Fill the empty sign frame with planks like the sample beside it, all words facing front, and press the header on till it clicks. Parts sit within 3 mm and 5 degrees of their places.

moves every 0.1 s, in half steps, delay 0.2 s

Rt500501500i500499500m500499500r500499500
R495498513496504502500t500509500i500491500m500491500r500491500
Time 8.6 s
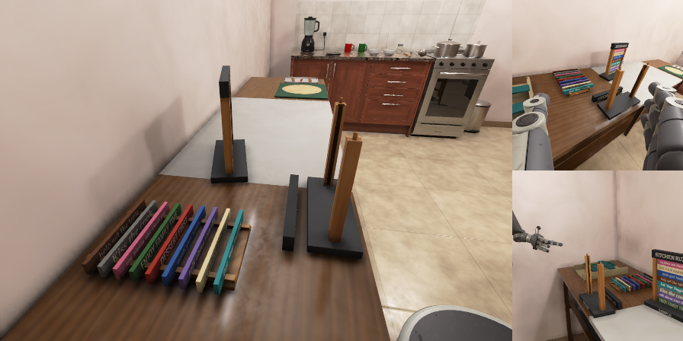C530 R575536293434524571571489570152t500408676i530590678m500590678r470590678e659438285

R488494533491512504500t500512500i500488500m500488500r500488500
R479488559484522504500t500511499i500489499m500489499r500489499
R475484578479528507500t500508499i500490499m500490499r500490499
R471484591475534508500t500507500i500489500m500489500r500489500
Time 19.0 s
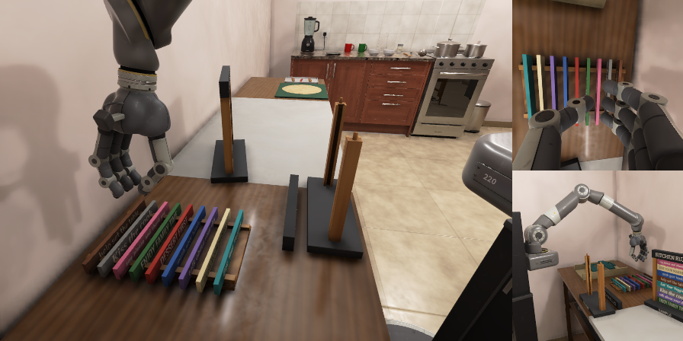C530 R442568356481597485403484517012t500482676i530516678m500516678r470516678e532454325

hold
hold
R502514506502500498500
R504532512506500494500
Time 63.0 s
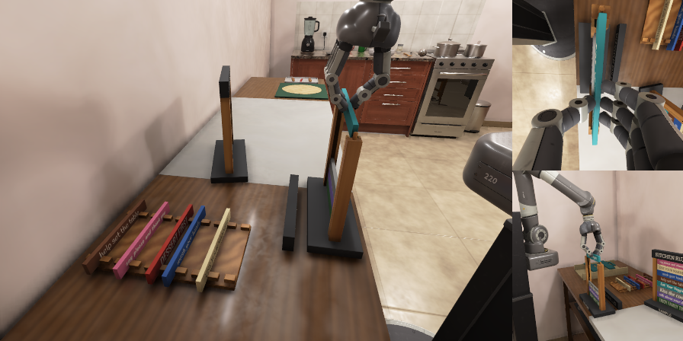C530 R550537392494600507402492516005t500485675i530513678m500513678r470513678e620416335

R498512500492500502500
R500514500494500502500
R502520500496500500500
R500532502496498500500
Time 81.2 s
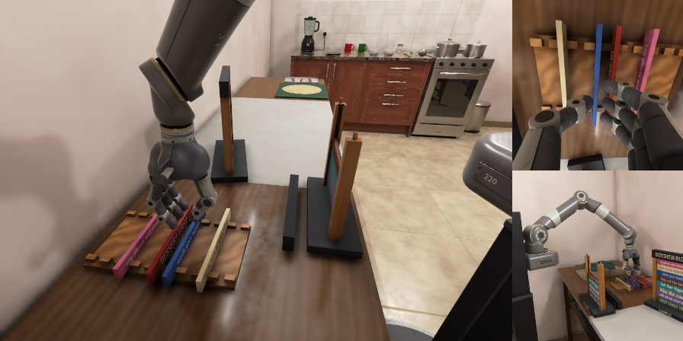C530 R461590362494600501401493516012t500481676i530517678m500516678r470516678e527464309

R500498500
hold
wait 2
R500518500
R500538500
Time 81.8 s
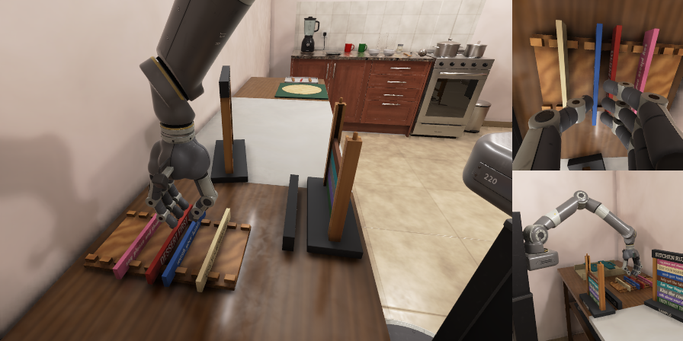C530 R461590362493600501401493516012t500481676i530517678m500516678r470516678e527463309

R500546502500500502500
R500544500
R500534500
R500526500
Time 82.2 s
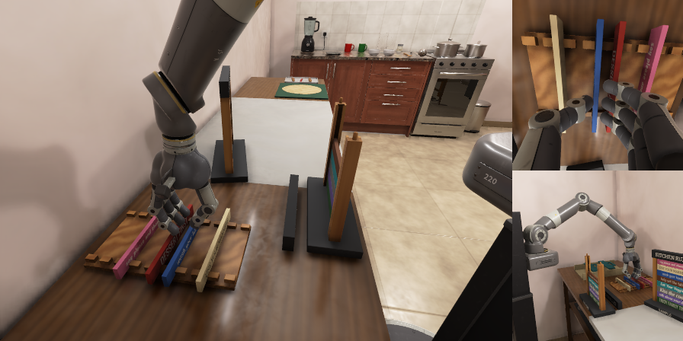C530 R461598362493600501401493516012t500481676i530517678m500516678r470516678e524468310

R500514500
Rr500501500
hold
Rt500504500i500496500m500497500r500496500
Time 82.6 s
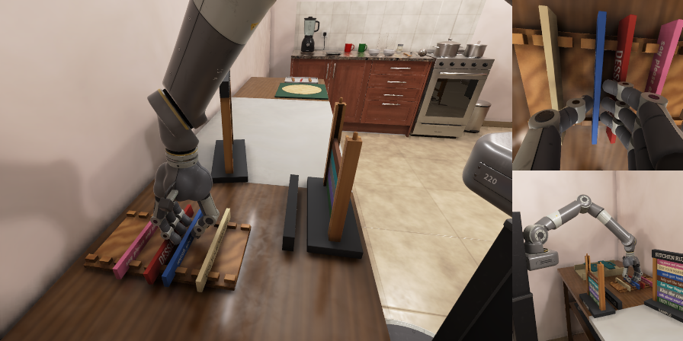C530 R461603362492600501402492516012t500481676i530516678m500516678r470516678e523470311

Rt500505500i500495500m500496500
Rt500505500i500495500r500495500
Rt500500499i500499500m500496500r500499500
Rt500504498i500498499m500499500r500498499
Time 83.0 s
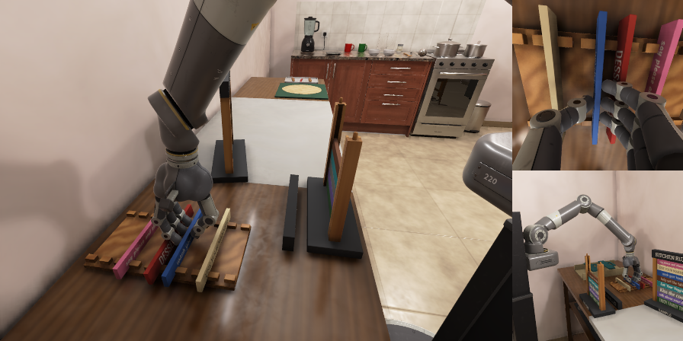C530 R461603362492600501402492516008t500483676i530514678m500514678r470513678e523470311

Rt500510496i500495498m500497499r500496498
Rt500515494i500493497m500495497r500493497
Rt500515494i500493497m500494497
Ri500492497r500493497
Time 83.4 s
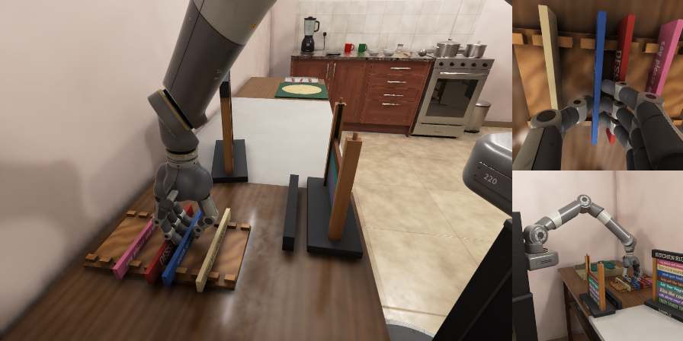C530 R461603362493600501402492516006t500484676i530513678m500513678r470513678e523470311

hold
hold
R500478500e504492490
R500454500
R502430498
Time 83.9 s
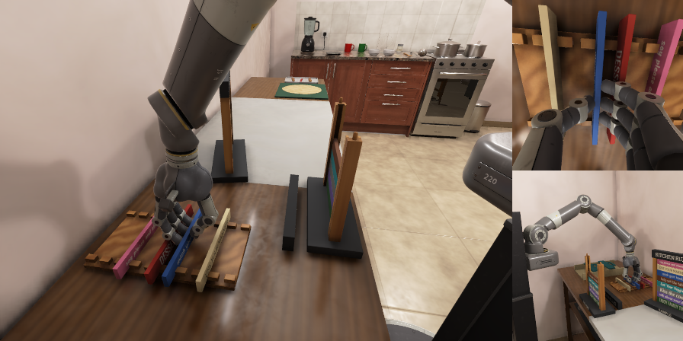C530 R461601362493600501401492515005t500485676i530513678m500513678r470513678e523469310

R508414502
R522410508
R542414515
R560426521500500498500e546440495
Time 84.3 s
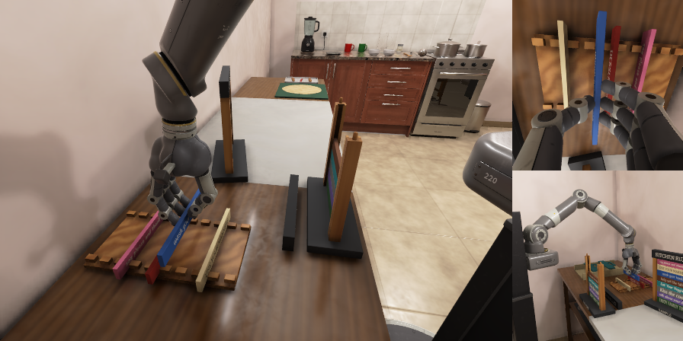C530 R463583362492600501402492516005t500485676i530513678m500513678r470513678e530458308

R572436525
R576440527502500498500
R578440529
R578440527502500498500
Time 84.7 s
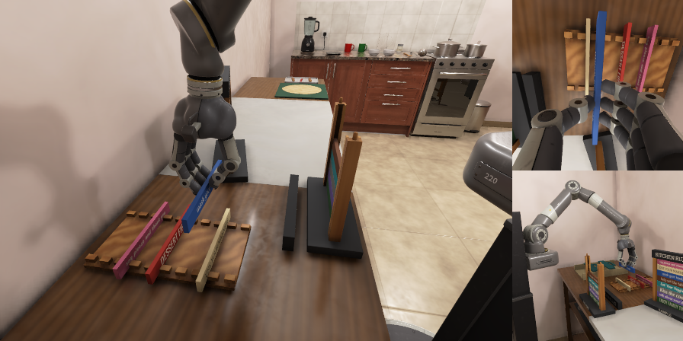C530 R478568368492600502402492516005t500485676i530513678m500513678r470513678e542444308

R578440527
R578440527502500496500
R578440529e564458505
R576442527
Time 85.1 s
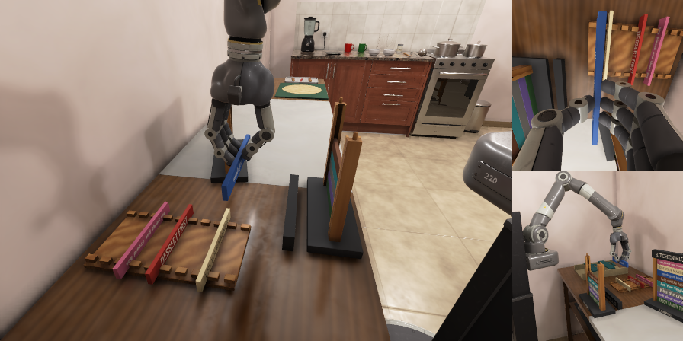C530 R496555374492600503402492515005t500485676i530513678m500513678r470513678e557431311

R576442527502502498500
R578440529
R574440527502500498500
R556456521
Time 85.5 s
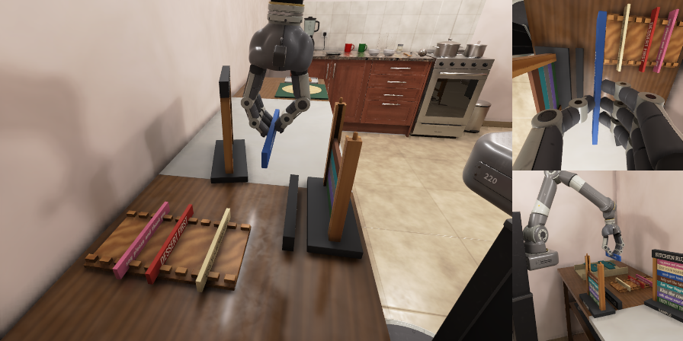C530 R513541380492600505402492516005t500485676i530513678m500513678r470513678e575421314

R538470515502500496500
R530476510e540490513
R528476510e550490525
R530476510e575488555
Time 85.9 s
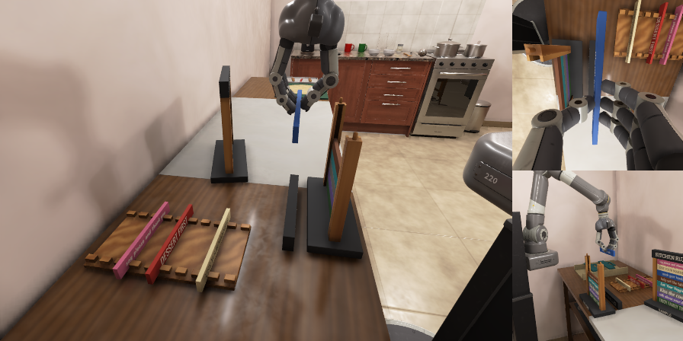C530 R523534383493600506402493516005t500485676i530513678m500513678r470513678e590417320

R530484510e591492585
R526490510e591502593
R524490508e571508571
R524490506e551508541
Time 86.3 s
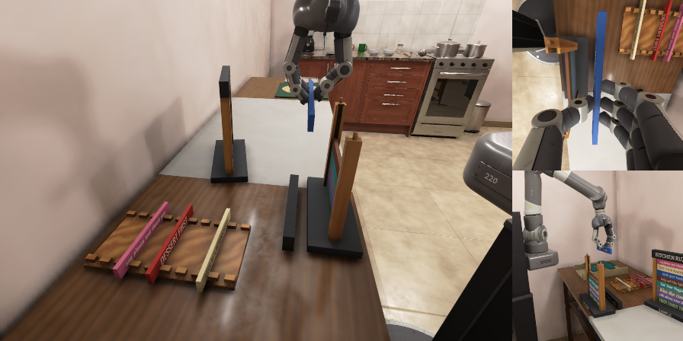C530 R529530386494600506402493516005t500485676i530513678m500513678r470513678e609415337

R524492506502500498500e538506521
R524492508
R522492508
R530494510
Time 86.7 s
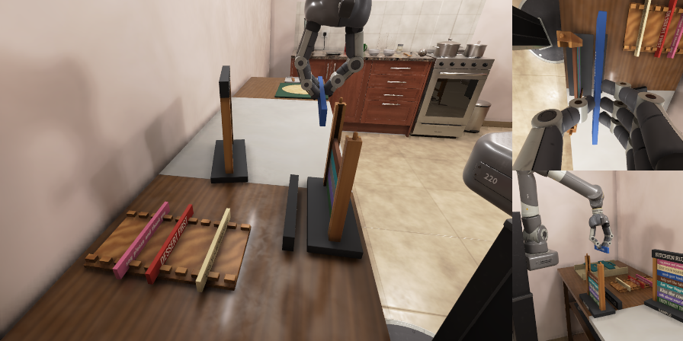C530 R535528388494600507401493516005t500485676i530513678m500513678r470513678e619417343

R546500515502500500500
R562504521e544504487
R556510519e520498468
R538522513e498494472
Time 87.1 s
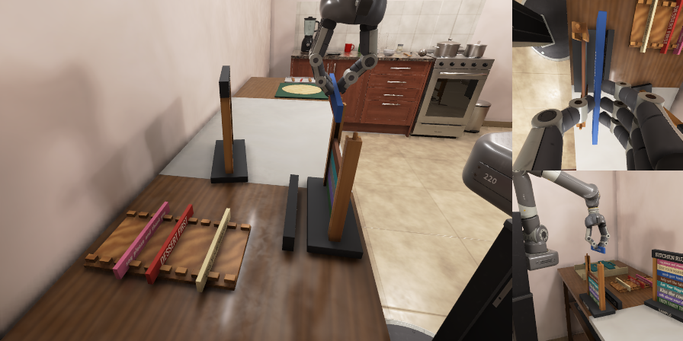C530 R545528391494600508402493516005t500485676i530513678m500513678r470513678e628418344

R520522508e490494482
R508510504
hold
hold
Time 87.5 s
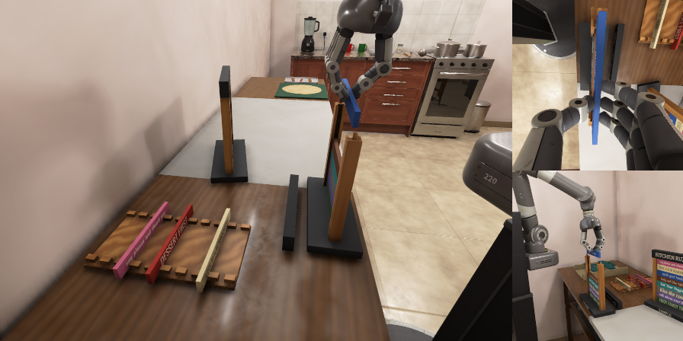C530 R550531393494600507401493516005t500485676i530513678m500513678r470513678e628418340

hold
hold
R500510500
R502520500502500502500e482494490
R500522500e478494486
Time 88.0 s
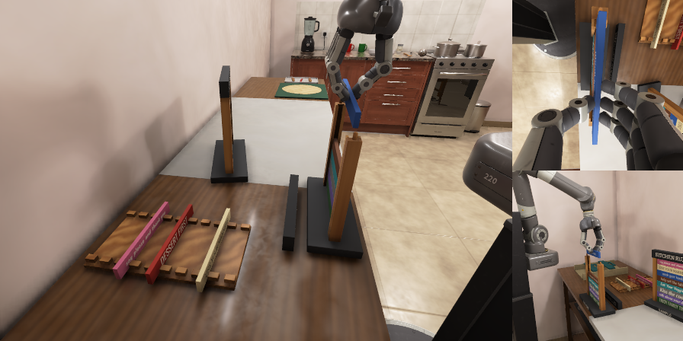C530 R550532393494600508401493516005t500485676i530513678m500513678r470513678e627417340

R500518500e476496488
R500512496e482498490
R500508494e488498492
R500504494e490498494
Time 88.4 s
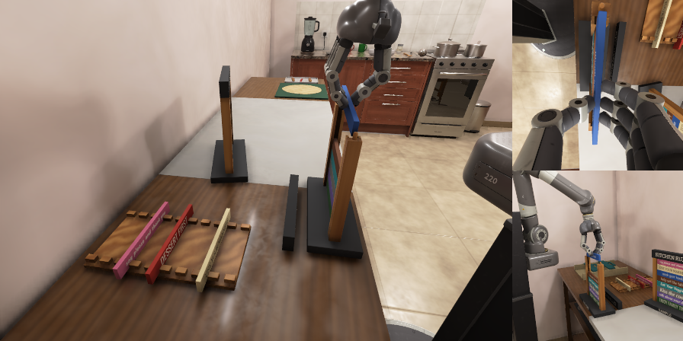C530 R550536393493599508402492516005t500485676i530513678m500513678r470513678e622416336

R500502498498500500500e490498494
R500506500494500500500
R500510500492500502500
R500512500494500502500
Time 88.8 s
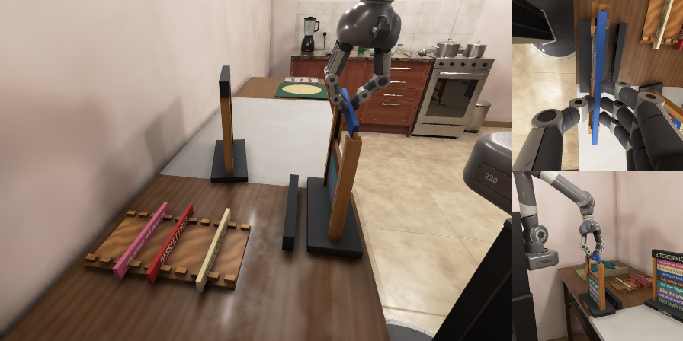C530 R550537392493600507402492516005t500485676i530513678m500513678r470513678e619416335

R500514500494500500500
R500522502494500500500
R500532502
R500546500
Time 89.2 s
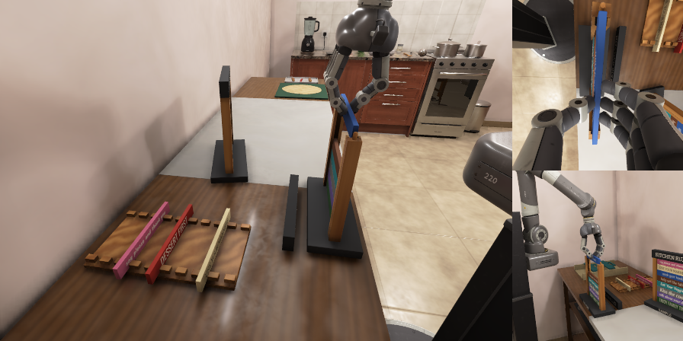C530 R550540393493600502402493516005t500485676i530513678m500513678r470513678e611415334

R500556500m500493497e394508470
R500562500
R502562500
R502550500
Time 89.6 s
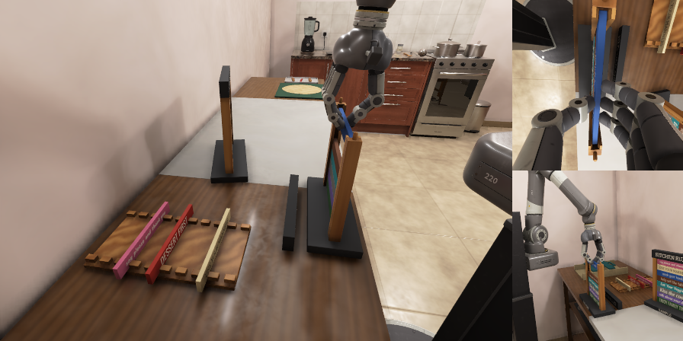C530 R550551393493600501402493516005t500485676i530513678m500513677r470513678e589417328

R502534500t500511495i500493497m500494498r500494498
R500518500t500505498i500497499m500498499r500497499
Rt500499500i500501500m500501500r500501500
Rt500498500i500502500m500502500r500502500
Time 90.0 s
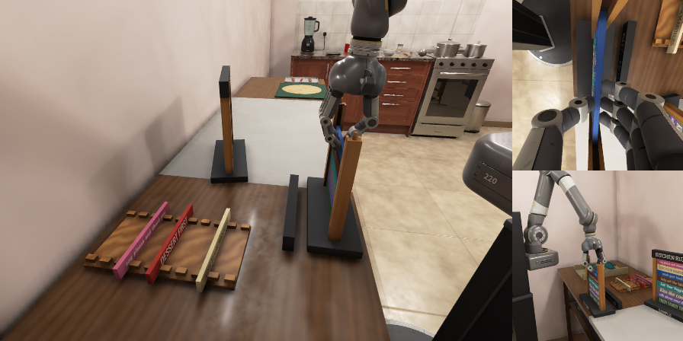C530 R550561393493600501402493516005t500485676i530513678m500513677r470513678e579420330

Rt500497500i500503500m500503500r500503500
Rt500497500i500503500m500503500r500503500
hold
Ri500503500r500502500
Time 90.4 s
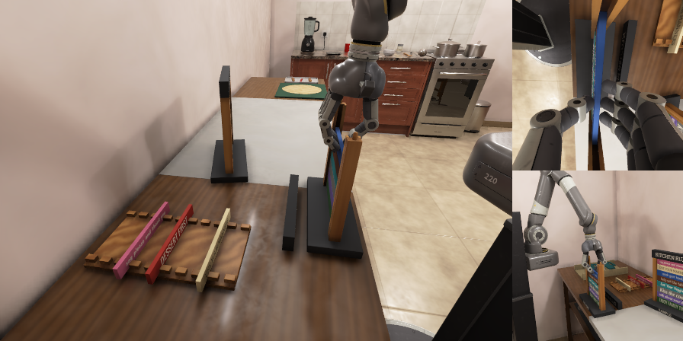C530 R550561393493600501402493516011t500482676i530516678m500516678r470515678e579419330

Rt500499500i500502500m500501500r500502500
Rm500501500
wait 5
R500502498
hold
hold
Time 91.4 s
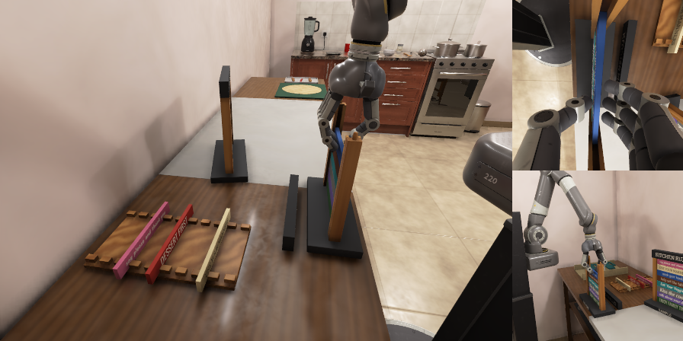C530 R550561393493600501402493516015t500480676i530519678m500518678r470518678e579420330

R500476500
R492454502t500501500i500499500
R462456505t500504499i500497499m500499500r500498500
R428470511t500502500i500498500
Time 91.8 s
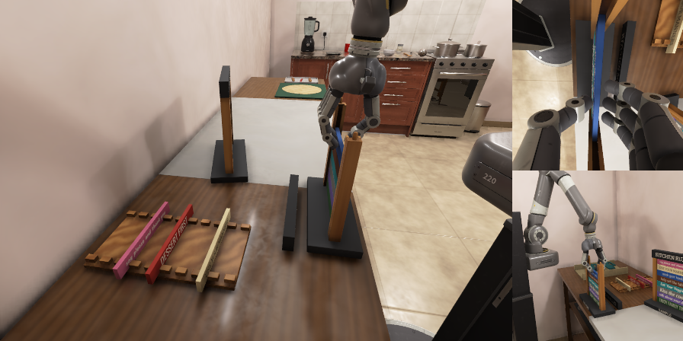C530 R549556393492600501402492516015t500480676i530519678m500518678r470518678e585418329

R404488506t500505498i500497499m500498499r500497499
R400506494t500499500i500499500m500499500r500499500e422528483
R412524471e430528479
R423540449t500498501i500501500e446524477
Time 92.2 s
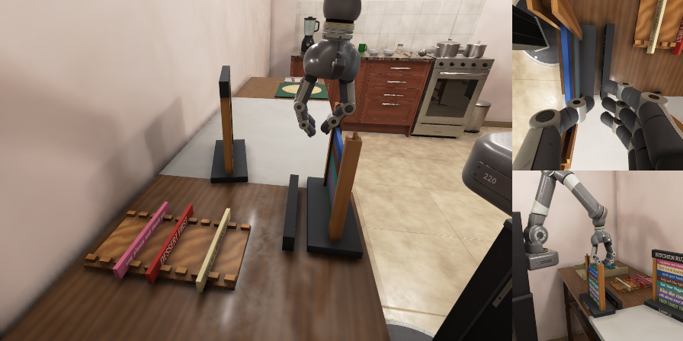C530 R531553394493600501402493516010t500483675i530516678m500517677r470516678e573422326

R433548437e454522473
R437550431e458524471
R435552433e456528471
R431550439e450532471
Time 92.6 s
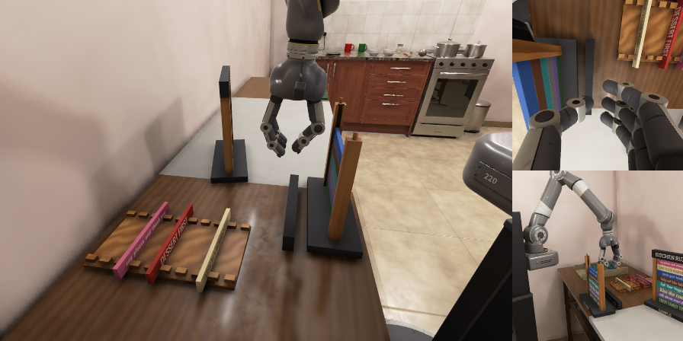C530 R515563381493600501402493516012t500481676i530517678m500517678r470516678e561428320

R425548445e448538473
R419546451e446542475
R415544455e446548475
R415544457e448550477
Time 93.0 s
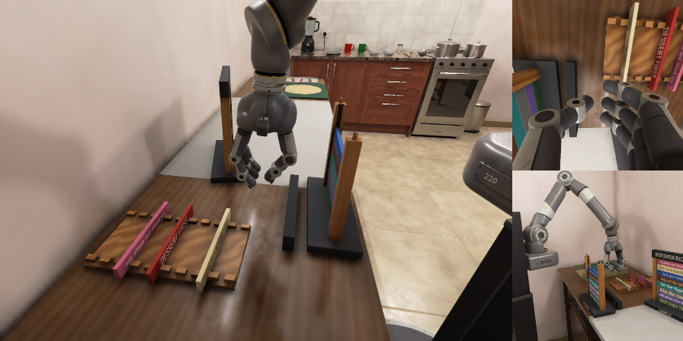C530 R498574369494600501402493516012t500481676i530517678m500517678r470516678e549437313

R423550463e450554481
R431554467
R456554479
R480546492
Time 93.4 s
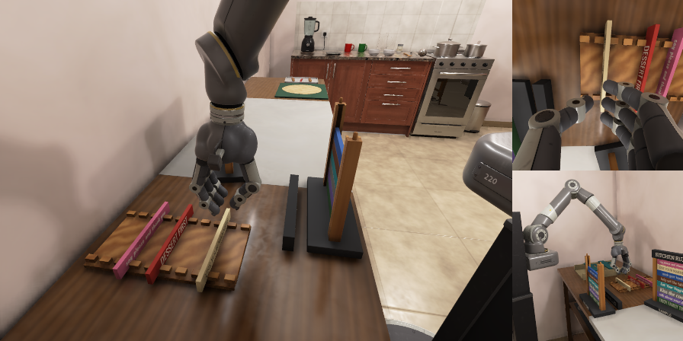C530 R481585360494600501402494516012t500481676i530517678m500517678r470516678e537449308

R496526500
R500508502
hold
hold
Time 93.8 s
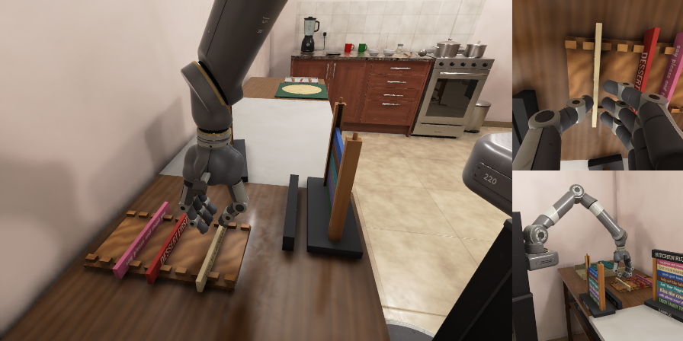C530 R478592359493600501402493516012t500481676i530517678m500517678r470516678e533453309

R500518500500498500500
R500536502
R500544502
R500544500
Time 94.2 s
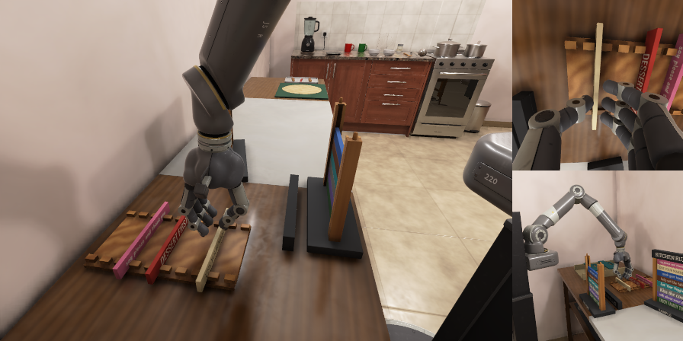C530 R478595359493600501401493515012t500481676i530517678m500517678r470516678e532456310

R500534500
R500524500
R500512500
hold
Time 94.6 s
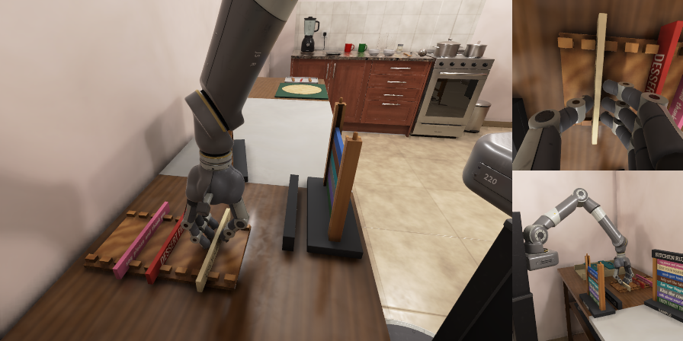C530 R478603359493600501401493516012t500481676i530517678m500517678r470516678e528460311

hold
Rt500504500i500496500m500497500r500496500
Rt500505500m500496500r500495500
Rt500505500i500495500m500496500r500495500
Rt500500499i500499500m500496500r500499500
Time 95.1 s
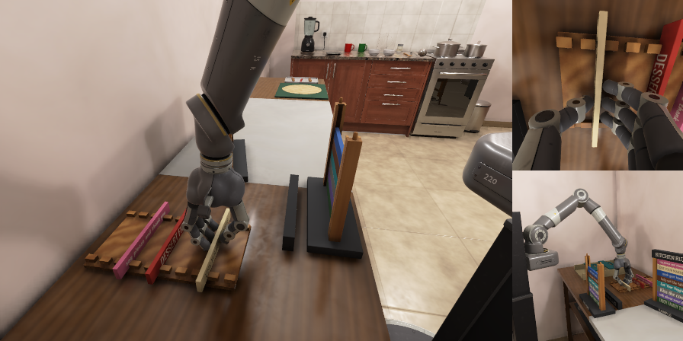C530 R478604359493600501401493515009t500483676i530515678m500515678r470515678e528460312

Rt500504498i500499499m500499499r500498499
Rt500510496i500496498m500497498r500495498
Rt500515494i500493497m500495497r500493497
Rt500515494m500494498r500493497
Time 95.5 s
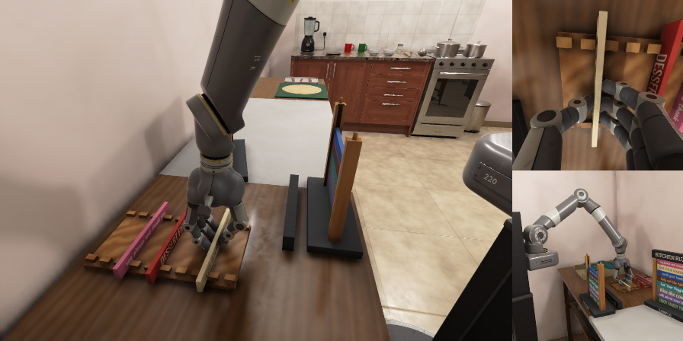C530 R478604359493600501401493515007t500483676i530514678m500513678r470513678e528460312

hold
hold
R500478500i500492497r500492497
R500454502e516476486
R502430502e528464480
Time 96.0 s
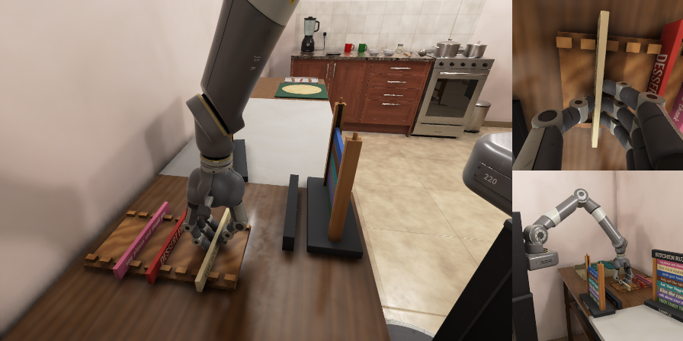C530 R478602359493600501401493515005t500485676i530514678m500513678r470513678e529459311

R506416502
R520410508
R536412517
R552420527502500498500
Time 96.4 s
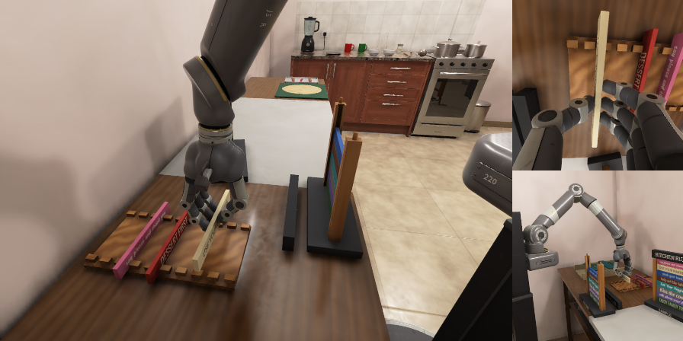C530 R480585360492600501401492515005t500485676i530514678m500513678r470513678e537449308

R564428531
R569434533502500498500
R569434535e560452505
R569434533502500498500
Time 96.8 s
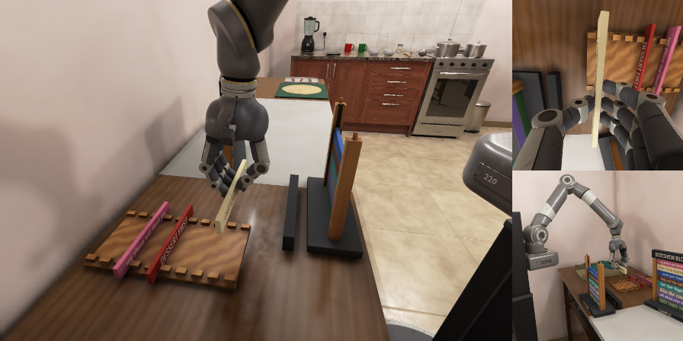C530 R493568366492600503401492515005t500485676i530514678m500513678r470513678e551435310

R570436531
R569436533502500496500
R569434535
R569434533502500498500
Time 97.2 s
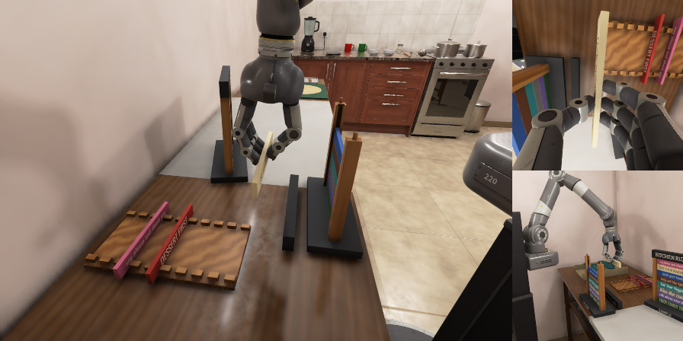C530 R508553373493600504401492515005t500485676i530514678m500513678r470513678e567425313

R565436533502500498500
R554448527502502496500
R538464519
R530470514502500498500
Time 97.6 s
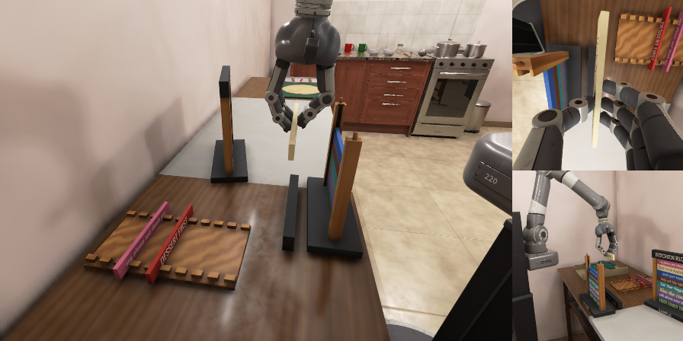C530 R522540380493600505401493515005t500485676i530514678m500513678r470513678e587417320

R530470514
R536472517
R540474521e589502569
R542474521502500498500
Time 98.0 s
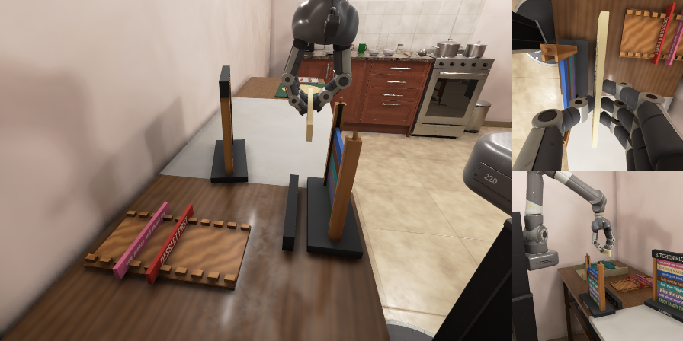C530 R530533383494600506401493515005t500485676i530514678m500513678r470513678e605415332

R546474521
R558484527502500498500
R571498535502500498500
R562514527e538506497
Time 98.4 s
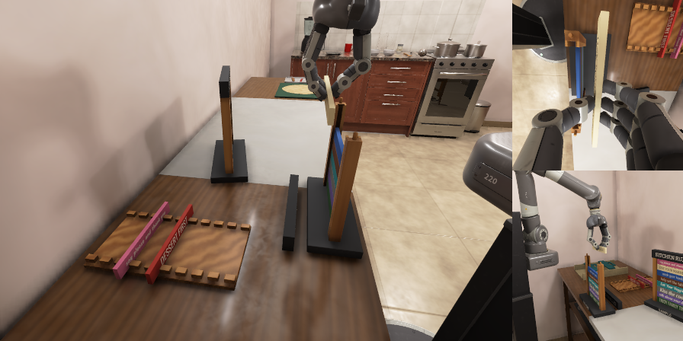C530 R541529389494600507401493515005t500485676i530514678m500513678r470513678e623417342

R538524517e500496482
R514518506502500498500e486494484
R502506502
hold
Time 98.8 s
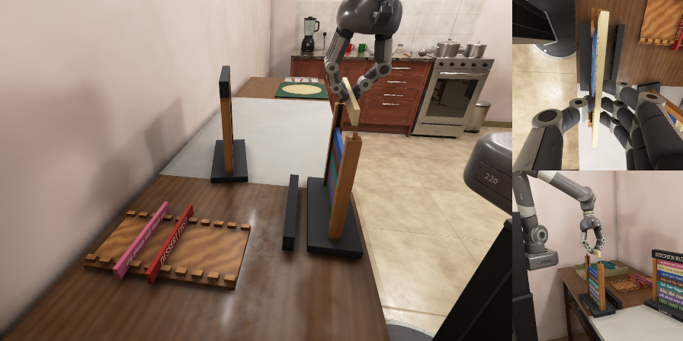C530 R550532393494600508401493515005t500485676i530514678m500513678r470513678e627418340

R502500500
hold
R500512498500500502500e496498494
R504522498500500506500e490496486
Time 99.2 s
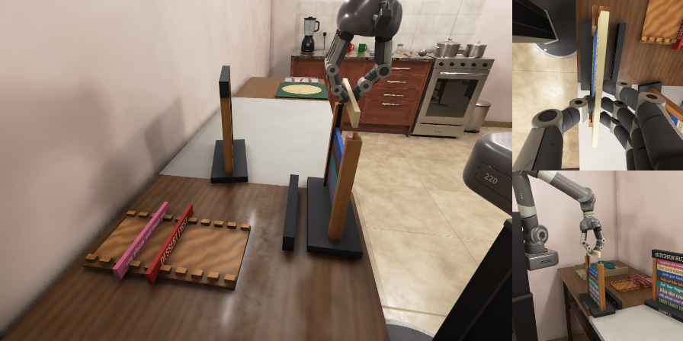C530 R550532393495600508401494515005t500485676i530514678m500513678r470513678e627417340

R502522498e486494486
R500518498e480496488
R500514498e484496490
R500508496e490496492
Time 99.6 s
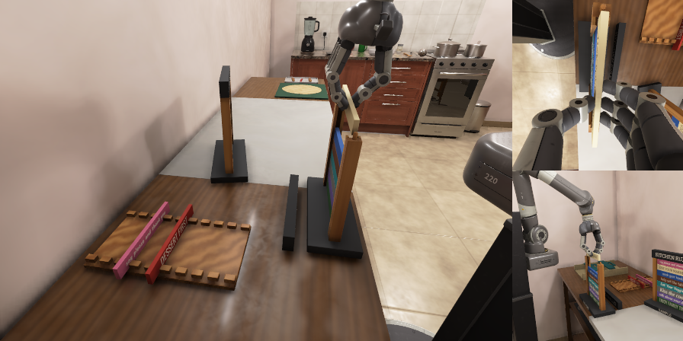C530 R550537393492599508402491515005t500485676i530514678m500513678r470513678e623416337

R500504494e492496492
Re490498492
R498506498496498500500
R500510498494498502500e474498494
